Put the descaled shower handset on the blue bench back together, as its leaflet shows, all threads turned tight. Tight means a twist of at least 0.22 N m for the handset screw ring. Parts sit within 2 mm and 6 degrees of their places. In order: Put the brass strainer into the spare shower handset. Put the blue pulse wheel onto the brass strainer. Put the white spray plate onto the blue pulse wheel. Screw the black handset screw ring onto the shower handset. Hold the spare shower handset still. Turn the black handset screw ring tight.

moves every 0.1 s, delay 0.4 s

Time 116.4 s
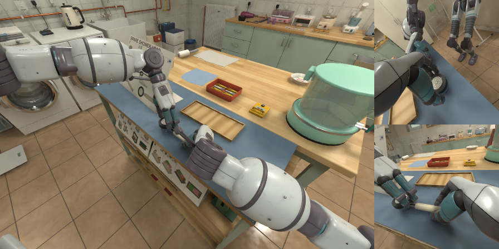C544 R502626355451576543566500575007t522537653i524574654m509555579e607618258 L476620378498600500434499575074t521489653i534394654m509395654e380541338 E524544

L499499499501463498500
L499501498501465498500
L500500499501467499500
L500500499501469499500
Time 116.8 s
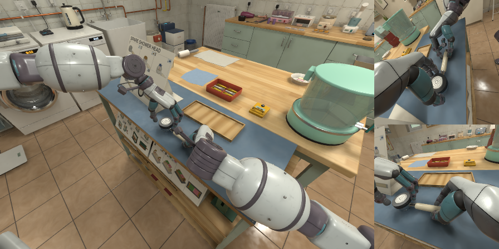C544 R502626355451576543566500575007t522537653i524574654m509555579e607619258 L476621379498600499400498505073t521489653i534395654m509395654e361540323 E524544

L500500498501469499500
L500500498501468499500
L500500499501468500500
L501500500501468500500
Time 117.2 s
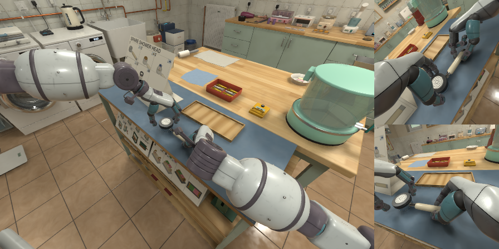C544 R502626355451576543566500575007t522537653i524574654m509555579e607619258 L476621379499600499407499464073t521489653i534395654m509395654e356540318 E524544

L501500499501466501500e507500509
L501499499501462501500
L501499500501458501500
L501500499501454501500e529498530
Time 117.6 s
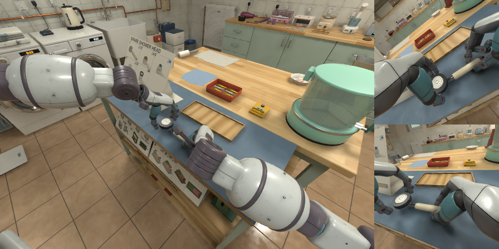C544 R502626355451576543566500575007t522537653i524574654m509555579e607619258 L475621378500600499436499424073t521489653i534395654m509395654e354542316 E524544

L501500499501450501500
L501499500501449502500
L502500499500454502500e546501536
L501500499501466502500
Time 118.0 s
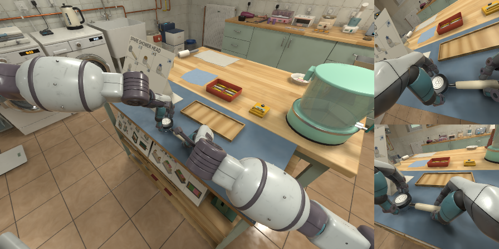C544 R502626355452576543566500575007t522537653i524574654m509555579e607618258 L476620378501600499488499401073t521489653i534395654m509395654e362541323 E524544

L501500500501482502500
L500501500500494502500
L499500500
hold
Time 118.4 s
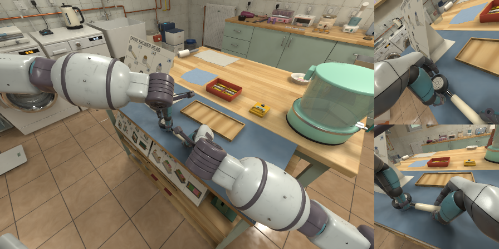C544 R502626355452576543566500575007t522537653i524574654m509555579e607618258 L476620377502600500544499410073t521489653i534395654m509395654e373541334 E524544

hold
hold
L500501500
hold
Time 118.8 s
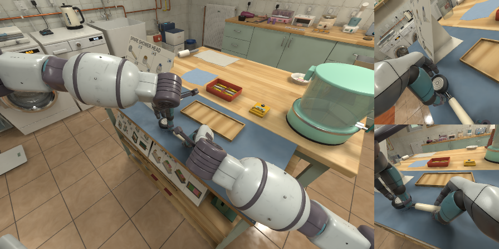C544 R502626355451576543566500575007t522537653i524574654m509555579e607618258 L476620377500600500552500415073t521489653i534395654m509395654e379542337 E524544

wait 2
L501501500500501500500t500496500i499503500m500503500
Lt500492500i499507500m500506500
L501502500500502500500t500489500i500510500m500509500
L500502501500504500500t500491500i500510500m500510500
L500502501500514500500t500498500i500499500m500499500
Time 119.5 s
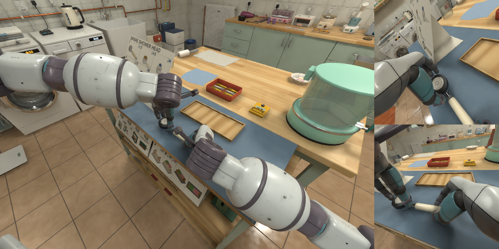C544 R502626355451576543566500575007t522537653i524574654m509555579e607618258 L476620377500600500552500415073t521489653i534395654m509395654e379542337 E524544

L499501501500526500500t501493499i499500500m500499499e476495483
L499501501500540500500t501487499i499502500m500502499
L498500501500549499500i500504500m500504499
L498500501500551499500t500486498i500508499m500507499
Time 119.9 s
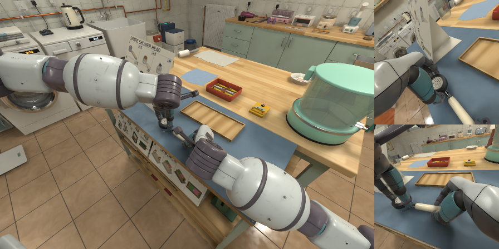C544 R502626355451576543566500575007t522537653i524574654m509555579e607618258 L476621378500600500548500412060t521483653i534403655m509403655e377542336 E524544

L498500501500548498500t500486498i500509499m500508499e465498466
L498500502500544498500
L499500502500538498500
L499500501500534499500e489497488
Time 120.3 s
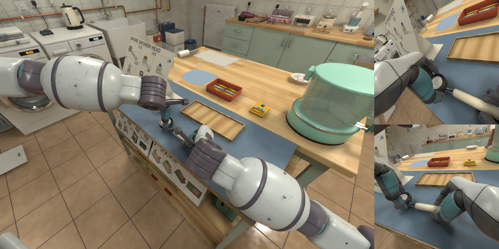C544 R502626355451576543566500575007t522537653i524574654m509555579e607618258 L476621378499600499502499400059t522481653i533401655m509402654e366541328 E524544

L499500501500532499500
L499500502499532499500
L499501502499531499500
L499500502499530499500e504496505
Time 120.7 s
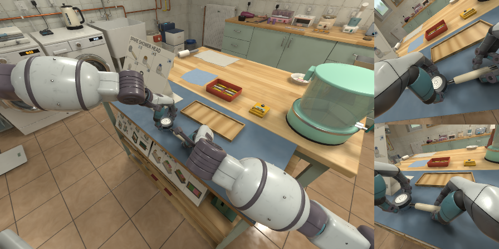C544 R502626355451576543566500575007t522537653i524574654m509555579e607618258 L476621378499600500439499421058t522481653i534402654m509403654e355540317 E524544

L499500502499530499500
L500500502499531500500e512496513
L500501502500533500500
L500500502500534500500
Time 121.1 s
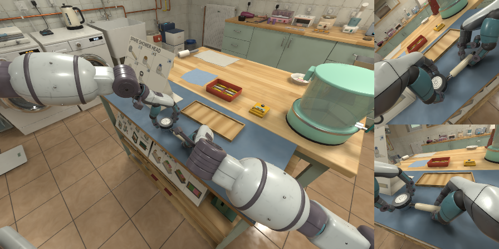C544 R502626355451576543566500575007t522537653i524574654m509555579e607619258 L476621378499600500413499450058t522481653i534402654m509403654e355540316 E524544

L501500501499535500500t498486498e520501520
L501500501499541500500
L501500501499548501500e536500531
L501500502499554501500
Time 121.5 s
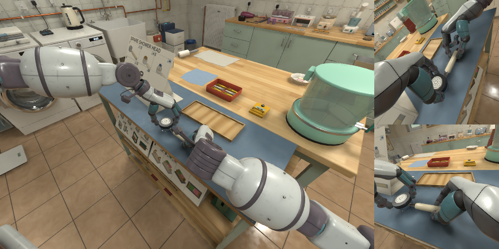C544 R502626355451576543566500575007t522537653i524574654m509555579e607618258 L476621378500600501400500492058t523481653i534402655m509403654e359539320 E524544

L502500501499557501500e551500537
L502501500499559501500e552498534
L502500500500560502500
L502500500500560502500e550494526
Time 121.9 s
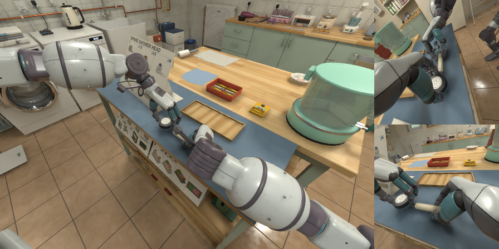C544 R502626355452576543566500575007t522537653i524574654m509555579e607618258 L476621378501600501411500546058t521481653i534402655m509402654e369539330 E524544

L501500499500559502500
L501499499500552502500e534494515
L501500499500542503500t501486499
L501499500501526502500
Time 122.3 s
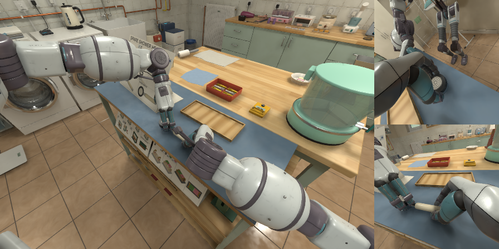C544 R502626355452576543566500575007t522537653i524574654m509555579e607618258 L477621378502600500483500599058t521481653i534402654m509402654e392539345 E524544

L500499500501512502500
hold
hold
L500499500500499500500t501487499i499506500m500506499e501495500
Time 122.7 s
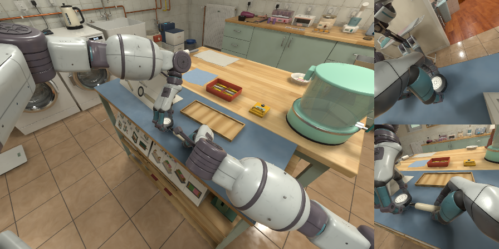C544 R502625355452576543566500575007t522537653i524574654m509555579e607618258 L477621378501600499543500590058t521481653i534402654m509403654e401537349 E524544

L500498500500498500500t500495500i500503500m500502500e501495500
L500496500500498500500t500501500i500499500m500499500e500498500
L500497500500496500500e497502499
L500497500500486500500t500501500i500499500e494502498
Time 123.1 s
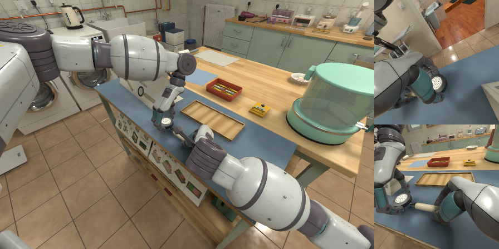C544 R502625355452576543566500575007t522537653i524574654m509555579e607618258 L477621378500600500552500585058t521481653i534403654m509403654e403537349 E524544

L500498501500474500500i500499500m500499500
L500500501500459499500t500502500i500498500m500498500e478504491
L499501501500448499500t501506500i500494500m500494500
L498501501500442499500t501505500i499494500e460504481
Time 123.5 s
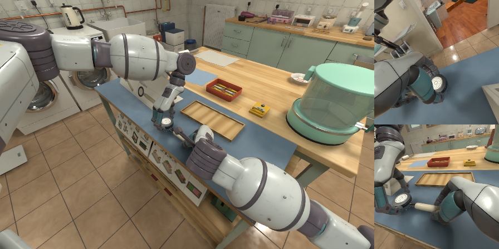C544 R502626355451576543566500575007t522537653i524574654m509555579e607618258 L477621378500600500549500587062t521483653i534401655m509401655e402537349 E524544

L498501501500441499500m500497500
L498499500500441498500i499500500e449502470
L498500499500441498500i500501500
L498500500500443498500e449499463
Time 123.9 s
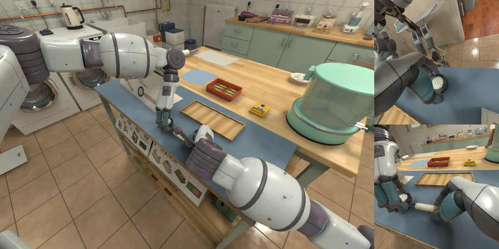C544 R502626355451576543566500575007t522537653i524574654m509555579e607618258 L477620378499600501500499600067t521485653i534398655m509398655e394538346 E524544

L498500500501446498500
L499499499501453497500i500501500
L499500498501460497500e472498474
L498500499501464498500
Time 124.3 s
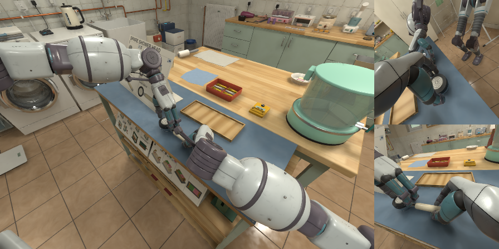C544 R502626355451576543566500575007t522537653i524574654m509555579e607618258 L477620379498600500420498560073t521489653i533395655m509395655e371539332 E524544

L499500500501466499500
L499500499501468499500
L500500499501469499500
L500500498501470499500
